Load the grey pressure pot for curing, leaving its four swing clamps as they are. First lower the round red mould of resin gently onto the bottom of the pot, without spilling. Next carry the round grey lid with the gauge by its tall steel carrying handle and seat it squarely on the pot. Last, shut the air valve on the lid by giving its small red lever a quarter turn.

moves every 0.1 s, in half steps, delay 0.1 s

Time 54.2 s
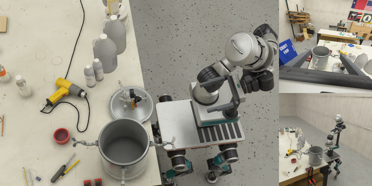C558 R578852462406531485485502599128e665850556

hold
R502494496498500500500
R505482486496498502500
R512460469492496505500
R519436451486492507500
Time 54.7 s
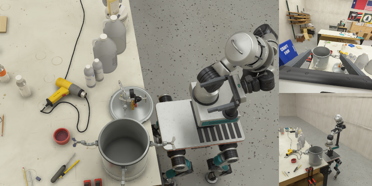C558 R578850460406530484484503599128e665850555

R526414434483490509500
R529400424479488511500
R531394418479488513500e506486447
R532390416477486514500
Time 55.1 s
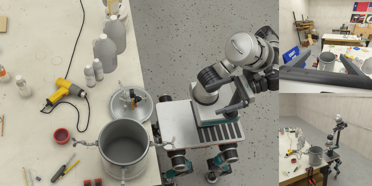C558 R583835449406523476478513597128e665847549

R535388417477486514500
R535388417477486514500
R533390418477488514500
R533390418477486514500
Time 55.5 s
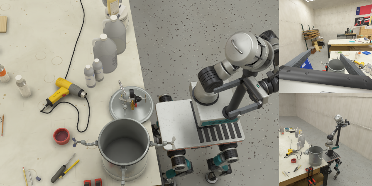C558 R589815434407511466470524592128e665843539

R533386422475486514500
R533382428475486514500
R534380434473486512500
R532376442473486510500
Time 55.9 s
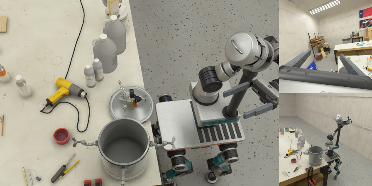C558 R595794420409499458461535585128e663840527

R529370460468486508500
R527366480466484504500
R521370509466484500500
R515376541466486496500
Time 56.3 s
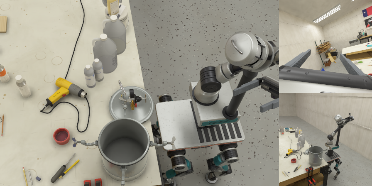C558 R600771413413487452452549573128e658837516

R506396564469490492500
R501420572475492490500
R495444573481494489500
R491458569485496491500
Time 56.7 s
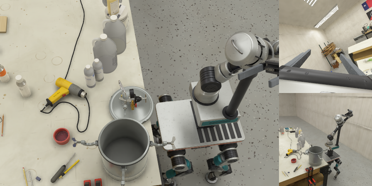C558 R601753424415483449451563560128e652832516

R487464579485496487500
R480466596483498483500
R470470614480500477500
R462478625482504473500
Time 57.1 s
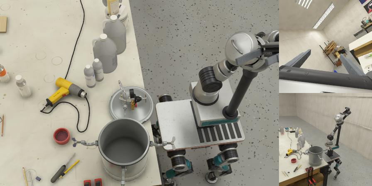C558 R598747439415485449456573552128e649829524

R454492625482508469500
R444506626484510467500
R438520622486514465500
R434532621489516463500
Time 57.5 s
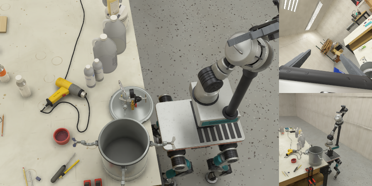C558 R590745462412496453473585545128e644827532

R433540607491516462500
R436544595494516466500
R443542580494516470500
R452542565496514474500
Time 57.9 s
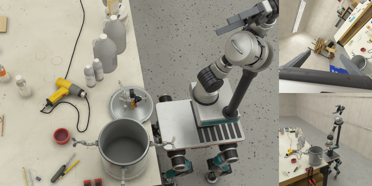C558 R578752481409514461496591541128e639825537

R446546560496514474500
R434556567496516470500
R421568570494518466500
R412578566490520465500
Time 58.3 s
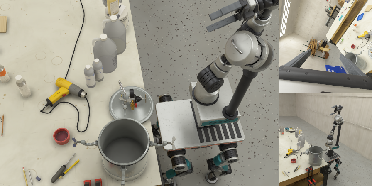C558 R568761493410528468515591538128e637825540

R406582558488520467500
R403584549486520471500
R400586537486518473500
R400588527484518475500
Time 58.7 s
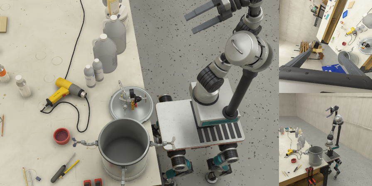C558 R551775503413544476537589528128e635825545

R399588515482518477500
R398588507483518481500
R422570501487512487500
R456540501
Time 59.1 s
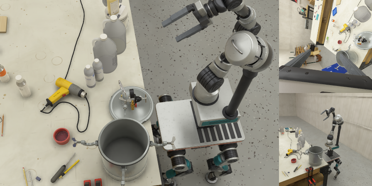C558 R533791505418553479551585514128e634825547

R486514501496502498500
hold
hold
R494504500500502498500
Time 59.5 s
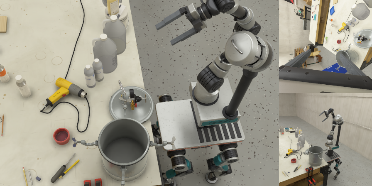C558 R529795505418554479553584511128e634825547

R466528494494506494500
R431558489487510491500
R407580482483512489500
R398586481481514489500
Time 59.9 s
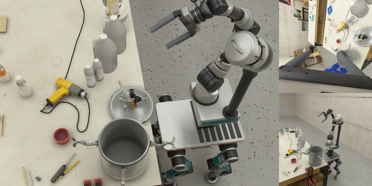C558 R522801504420556480557582505128e633825546

R400586479479514489500
R398588479479514489500
R398588479479514491500
R400586479479514491500
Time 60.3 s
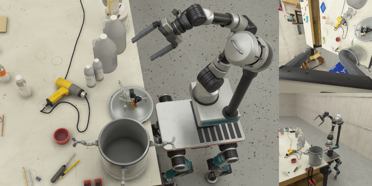C558 R503817500422559480562578489128e628822543

R400586477479516491500
R400586477479514489500
R398586477481514489500
R398586477481514491500
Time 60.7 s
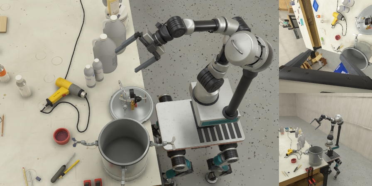C558 R485832496424561479565571474128e619819538

R400586477479514491500
R400586477479514491500
R400584479479514489500
R398584477479514489500
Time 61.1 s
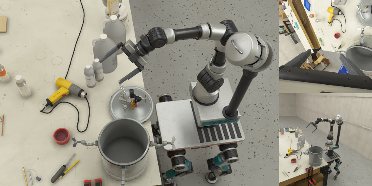C558 R467848492426564478566563460128e606817530

R400586477479514491500
R400588479479516491500
R404590478481516491500
R406594478481514491500
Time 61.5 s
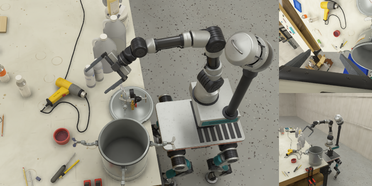C558 R449863488428566477566553446128e589817521

R410598478481514491500
R414600480479514491500
R420606479479516491500
R425610481481516491500
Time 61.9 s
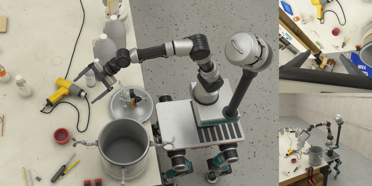C558 R433881484430567475563541434128e571823513

R431612481481514489500
R435616482481514489500
R441620484481514491500
R447622484483514491500
